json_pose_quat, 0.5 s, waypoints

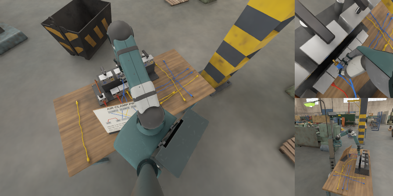R 523 -200 1005, 23 55 -80, -26 -76 -60, 8, tips 15 34 124, 21 60 125, 4 55 125. Base. Head -51 63. Camera -19 123 1811, 28 -35 -89, -78 -62 0
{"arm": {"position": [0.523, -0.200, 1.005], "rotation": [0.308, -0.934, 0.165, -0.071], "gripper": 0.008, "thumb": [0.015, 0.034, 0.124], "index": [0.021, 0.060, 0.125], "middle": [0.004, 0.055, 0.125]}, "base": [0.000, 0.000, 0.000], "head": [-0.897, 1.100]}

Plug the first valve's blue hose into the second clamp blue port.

{"arm": {"position": [0.527, -0.201, 1.000], "gripper": 0.000, "thumb": [0.018, 0.057, 0.116], "index": [0.020, 0.045, 0.119], "middle": [0.005, 0.047, 0.121]}, "head": [-0.896, 1.100]}
